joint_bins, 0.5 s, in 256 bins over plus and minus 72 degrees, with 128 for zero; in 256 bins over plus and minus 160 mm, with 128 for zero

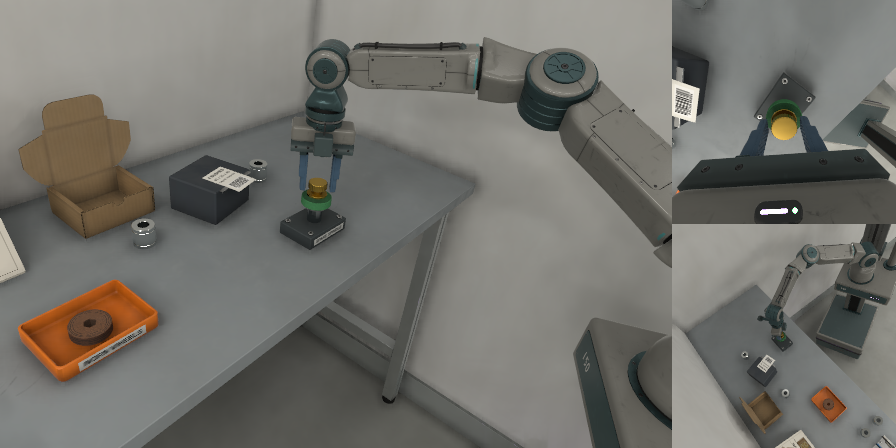R joints 50 66 64 61 -57 82 -104, 661 -270 108, -1 0 -100, -96 -28 1, 45. Torso joints 525. Camera 484 561 575, 13 -83 -54, -97 -23 12

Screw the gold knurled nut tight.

131 135 141 128 116 134 30 105 129
